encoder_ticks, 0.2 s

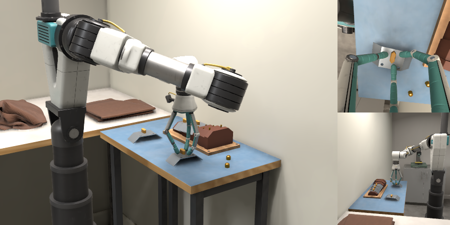R joints 67 50 -89 139 67 -90 108, 377 -125 885, 0 1 -100, 95 -33 0, 31, tips 0 -22 200, 19 11 199, -19 11 199. Torso joints 410. Camera -468 -1450 1486, 49 83 -28, 86 -51 -1
2807,2617,1033,3631,2806,1024,3276,31,0,-22,200,19,11,199,-19,11,199,410

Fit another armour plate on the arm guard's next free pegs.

2807,2618,1033,3632,2805,1025,3277,24,0,-16,200,14,8,199,-15,9,200,410
